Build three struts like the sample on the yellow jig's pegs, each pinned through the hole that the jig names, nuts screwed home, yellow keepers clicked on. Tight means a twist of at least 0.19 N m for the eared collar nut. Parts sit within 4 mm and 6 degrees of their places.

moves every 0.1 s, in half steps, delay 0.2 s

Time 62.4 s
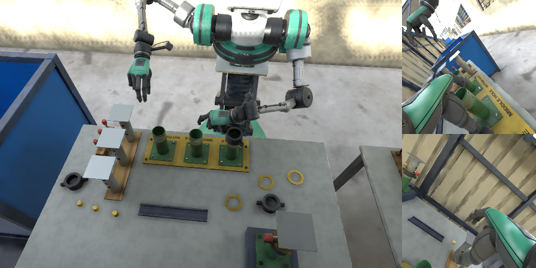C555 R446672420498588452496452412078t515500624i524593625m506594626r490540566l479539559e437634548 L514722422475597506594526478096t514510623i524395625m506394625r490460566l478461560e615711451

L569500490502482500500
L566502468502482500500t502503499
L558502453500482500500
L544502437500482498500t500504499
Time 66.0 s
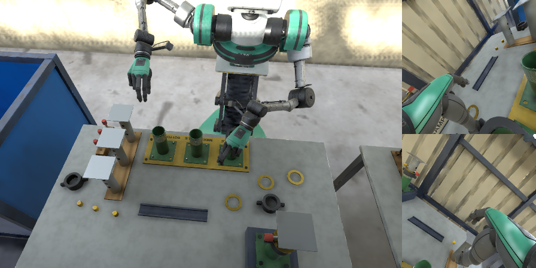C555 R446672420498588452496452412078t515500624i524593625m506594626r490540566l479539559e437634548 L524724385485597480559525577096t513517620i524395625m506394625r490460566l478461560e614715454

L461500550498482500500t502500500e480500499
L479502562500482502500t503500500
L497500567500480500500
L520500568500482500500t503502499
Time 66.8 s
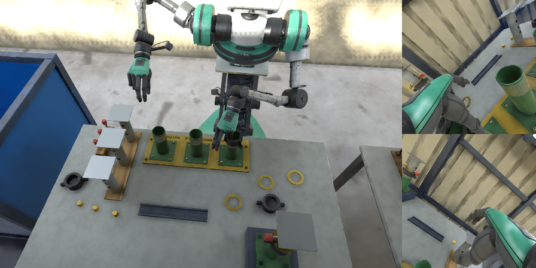C555 R446672420498588452496452412078t515500624i524593625m506594626r490540566l479539559e437634548 L522725406489596476538527589096t516515621i524395625m506394625r490460566l478461560e612720460

L578500497500482498500
L568502484502482498500
L553500478502482500500t498501500
L537500478500482500500
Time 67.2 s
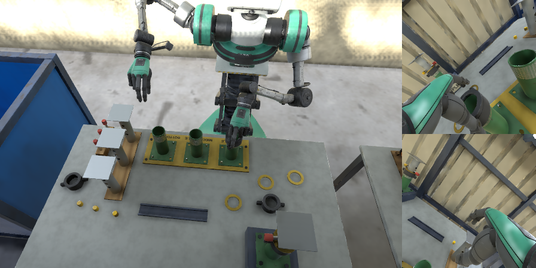C555 R446672420498588452496452412078t515500624i524593625m506594626r490540566l479539559e437634548 L537725406493597475526526593096t517516621i524395625m506394625r490460566l478461560e621723464

L526500482500482500500t497500500
Lt497499500
hold
hold
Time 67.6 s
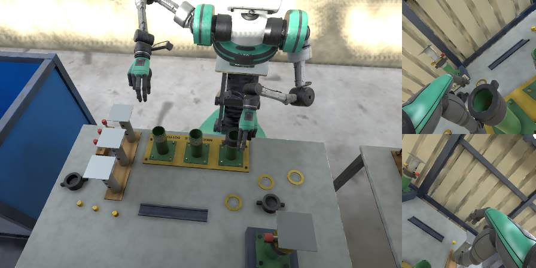C555 R446672420498588452496452412078t515500624i524593625m506594626r490540566l479539559e437634548 L543725403495597475516525595096t515517620i524395625m506394625r490460566l478461560e622723465

hold
hold
L500500498
Lt499499500
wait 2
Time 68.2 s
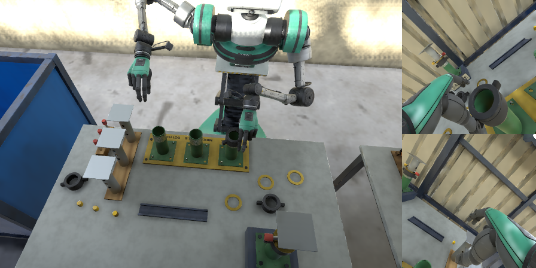C555 R446672420498588452496452412078t515500624i524593625m506594626r490540566l479539559e437634548 L543725403495597475516525595096t514517620i524395625m506394625r490460566l478461560e622723465

L496500503504498499500t501494503i500504501m500505500
L489502506512496498500
L481502511518496497500t501494503m500505500
L476500514520496497500t501486504i500501500m500503500r500500499l501499499
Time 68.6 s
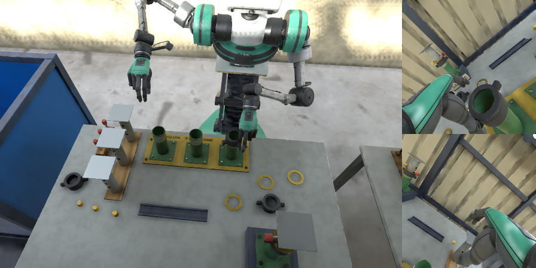C555 R446672420498588452496452412078t515500624i524593625m506594626r490540566l479539559e437634548 L543725403496597477515524596096t514514621i524399626m506396625r490460566l478461560e620723464

L474500516522496497500t502476505i500504501m500508501r500500497l501499498e459490482
L474500514522496497500t503466505i499509502m500512501l501500497e464482475
L477500509520494497500t503472503r500500497l501500497e472480474
L481500507516496498500t504473500i499510501m500509500r500500497e477482479
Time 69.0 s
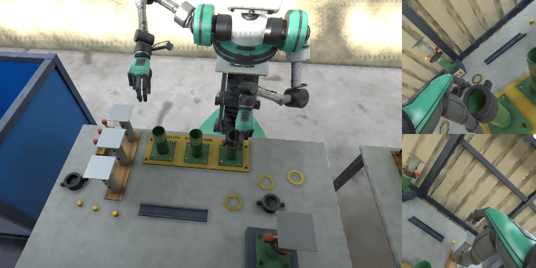C555 R446672420498588452496452412078t515500624i524593625m506594626r490540566l479539559e437634548 L538726407499600491513509599081t512501626i523407628m506403626r490460564l479460558e612721461

L486502504510498499500t506468497i500517501m500510499r500500497l500500498e486488486
L490502499506506499500i500519501m500509499r500500497l500500498e501490490
L494502499504538499500t508469495i500521499m500512498r500500497l500500498e531488490
L494502499502572500500t509468494m500512498l500499498
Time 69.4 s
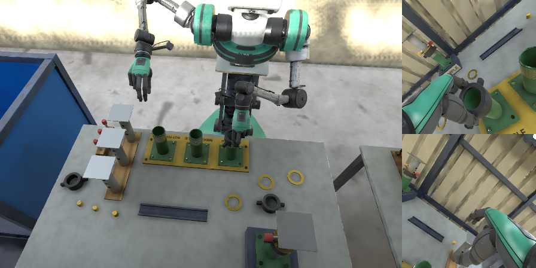C555 R446672420498588452496452412078t515500624i524593625m506594626r490540566l479539559e437634548 L536726408500600499511501599066t509491627i522408628m506412626r490460561l479461555e611718458

L496502501502594500500i499521498r500499497l500499498
L495502505502600500500t509467493i499521498m500513497l500499498
L495502507502600502500i499523498
L495500507502596502500
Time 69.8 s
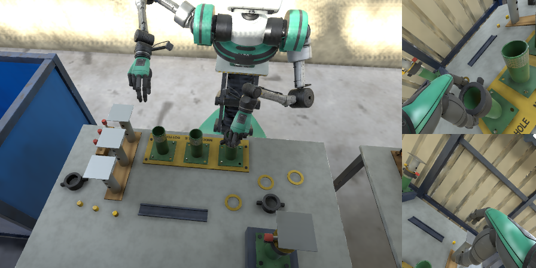C555 R446672420498588452496452412078t515500624i524593625m506594626r490540566l479539559e437634548 L536726407501600500556500583064t511489626i522408626m505413625r490460558l479460553e621715456

L495498509502586502500r500499499l500499499
L494498511500574502500
L495498511500568502500
L495498511502562502500t504466494i501522499m501511499r499498499
